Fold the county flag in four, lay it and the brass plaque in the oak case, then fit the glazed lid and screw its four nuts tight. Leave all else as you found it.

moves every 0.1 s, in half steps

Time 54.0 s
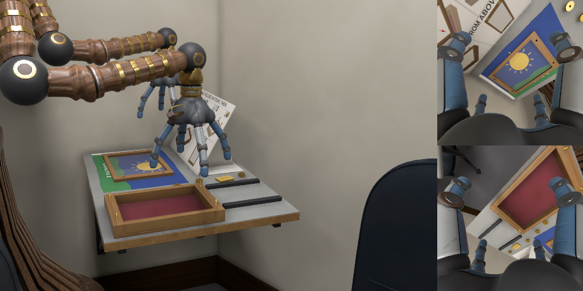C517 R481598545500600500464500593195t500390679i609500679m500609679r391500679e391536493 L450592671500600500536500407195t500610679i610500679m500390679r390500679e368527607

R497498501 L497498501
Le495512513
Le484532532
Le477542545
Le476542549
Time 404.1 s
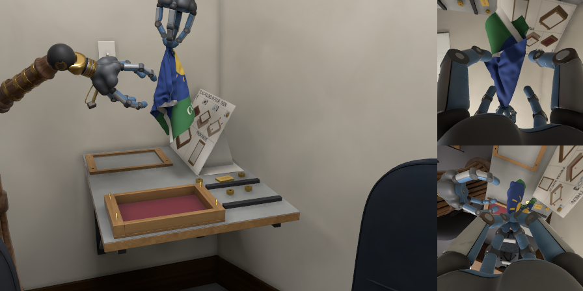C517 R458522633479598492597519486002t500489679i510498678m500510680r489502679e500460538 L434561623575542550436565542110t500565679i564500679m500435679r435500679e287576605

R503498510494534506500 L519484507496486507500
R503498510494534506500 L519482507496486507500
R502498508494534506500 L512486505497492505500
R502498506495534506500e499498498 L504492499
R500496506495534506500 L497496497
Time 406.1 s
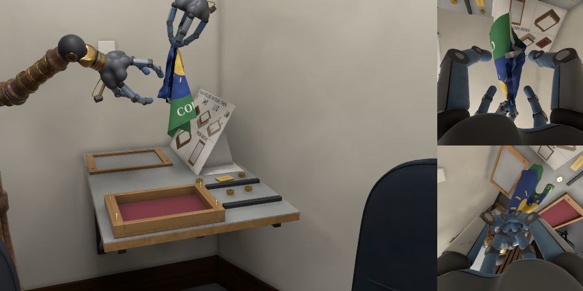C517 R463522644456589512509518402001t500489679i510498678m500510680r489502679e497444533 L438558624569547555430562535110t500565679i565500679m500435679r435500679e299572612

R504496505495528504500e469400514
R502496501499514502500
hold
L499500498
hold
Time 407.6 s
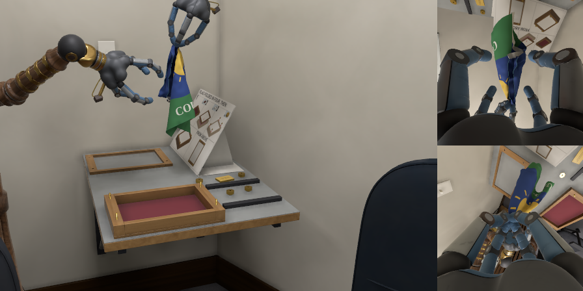C517 R464522645456588515499517401001t500489679i510498678m500510680r489502679e493431534 L438558625569547555430562535110t500565679i565500679m500435679r435500679e299571612

hold
hold
hold
hold
hold
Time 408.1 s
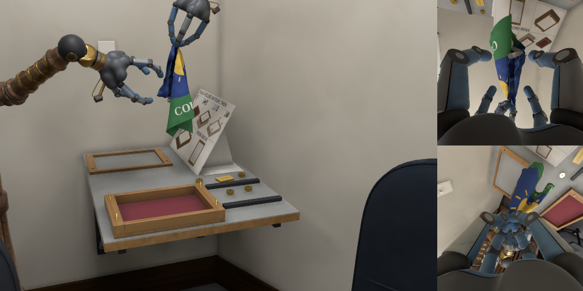C517 R464522645456588515499517401001t500489679i510498678m500510680r489502679e493431534 L438558625569547555430562535110t500565679i565500679m500435679r435500679e299571612

hold
hold
hold
hold
hold
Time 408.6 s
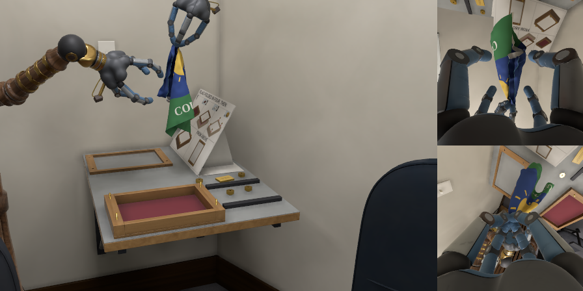C517 R464522645456588515499517401001t500489679i510498678m500510680r489502679e493431534 L438558625569547555430562535110t500565679i565500679m500435679r435500679e299571612

hold
hold
hold
hold
hold
hold
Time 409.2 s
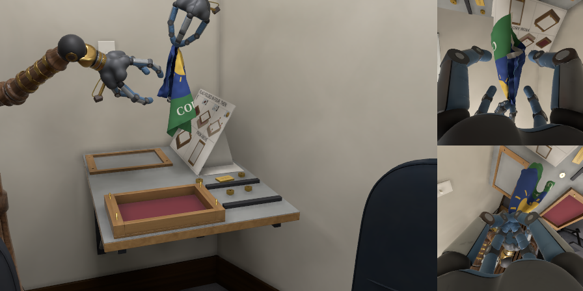C517 R464522645456588515499517401001t500489679i510498678m500510680r489502679e493431534 L438558625569547555430562535110t500565679i565500679m500435679r435500679e299571612

hold
hold
hold
hold
hold
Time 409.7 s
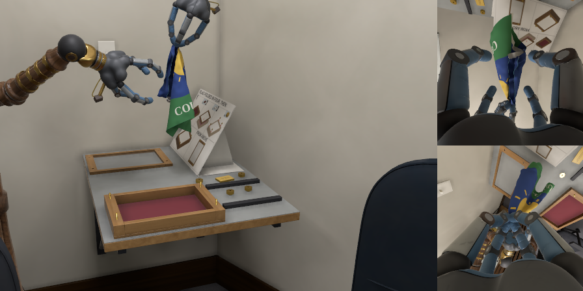C517 R464522645456588515499517401001t500489679i510498678m500510680r489502679e493431534 L438558625569547555430562535110t500565679i565500679m500435679r435500679e299571612

hold
hold
hold
hold
hold
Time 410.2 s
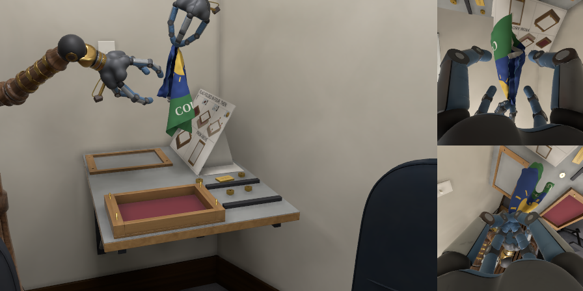C517 R464522645456588515499517401001t500489679i510498678m500510680r489502679e493431534 L438558625569547555430562535110t500565679i565500679m500435679r435500679e299571612

hold
hold
hold
hold
hold
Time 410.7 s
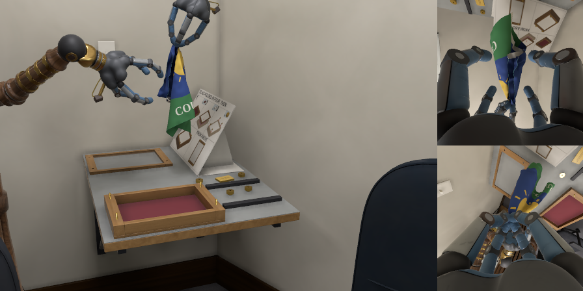C517 R464522645456588515499517401001t500489679i510498678m500510680r489502679e493431534 L438558625569547555430562535110t500565679i565500679m500435679r435500679e299571612

hold
L507500508t500497500i497500500m500503500r503500500
L517500520t500491500i492500500m500509500r509500500
L520500525t500488500i488500500m500512500r512500500
L520500523t500487500i488500500m500513500r512500500
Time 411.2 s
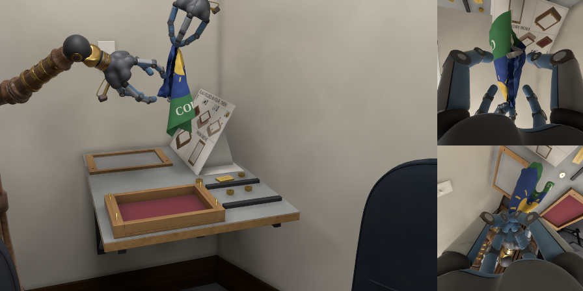C517 R464522645456588515499517401001t500489679i510498678m500510680r489502679e493431534 L441559628569547555430562535095t500557679i558500679m500442679r442500679e301569614

L519500521t500487500i488500500m500513500r513500500
L519498521500500500500t500487500i488500500m500513500r513500500
L520498523t500487500i488500500m500513500r513500500
L518500524t500487500i488500500m500513500r513500500
L514500519t500487500i488500500m500514500r513500500
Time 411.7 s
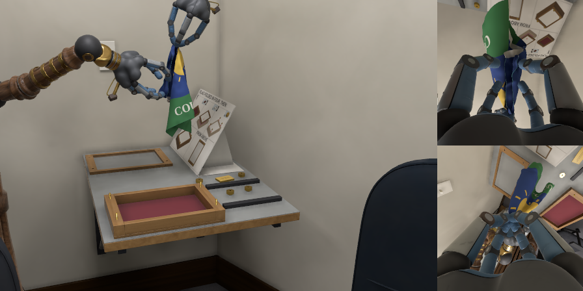C517 R464522645456588515499517401001t500489679i510498678m500510680r489502679e493431534 L448559635569547555430562535056t500537679i541500679m500461680r461500679e305566619

L510502512t500494500i488500500m500512500r512500500
L506500506t500495499i494500499m500507499r506500499
L503500503i494500499m500504499r505500499
L501500502t500496499i497500499m500504498r504500498
L501500502t500494497i492500497m500509496r509500496
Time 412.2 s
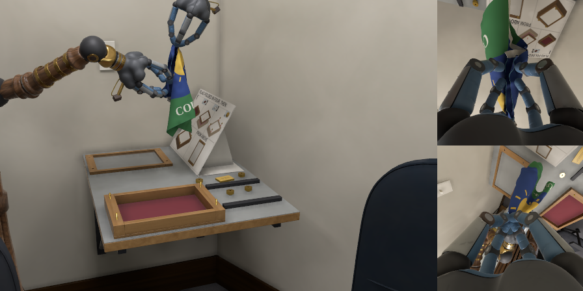C517 R464522645456588515499517401001t500489679i510498678m500510680r489502679e493431534 L450560637569547555430562535036t500528678i529500678m500472679r472500679e307565620

L501500502t500501500i501500500m500501500r499500500
L501500502t500498499i496500498m500504498r504500498
L501500502t500503502i502500502m500495502r496500502
L501500502t500499500i499500500m500501500r501500500
L501500502t500497499i494500498m500506498r505500498
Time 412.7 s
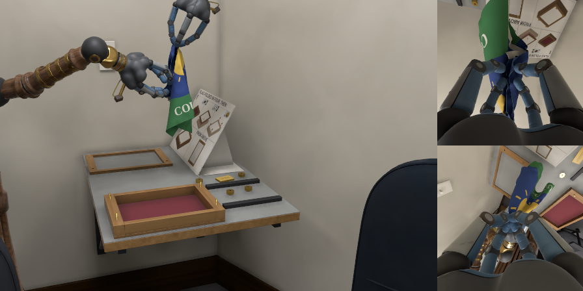C517 R464522645456588515499517401001t500489679i510498678m500510680r489502679e493431534 L451561638569547555430562535032t500526678i527500678m500475678r475500677e307564620

L502500501t500493496i490500495m500511495r510500495
L502502501t500495498i493500497m500508497r507500497
L501502502t500504502i505500503m500492503r493500503
L501500502
hold
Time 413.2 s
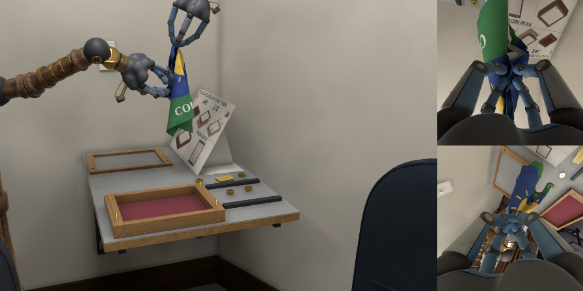C517 R464522645456588515499517401001t500489679i510498678m500510680r489502679e493431534 L453561639569547555430562535028t500525678i524500677m500477677r476500677e308564621

Lr497500502
Lr499500501
L498498499
hold
hold
